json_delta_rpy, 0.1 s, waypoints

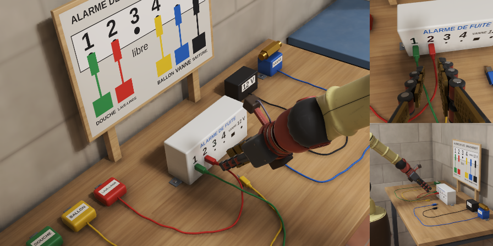R 507 29 91, 68 -7 -73, -10 -100 0, 21. Camera 24 617 803, 57 -54 -62, -74 -67 -9

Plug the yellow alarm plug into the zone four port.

{"arm": {"position": {"x": -33.2, "y": -25.3, "z": -25.6}, "rotation": {"roll": 0.1, "pitch": 0.8, "yaw": -7.0}}}
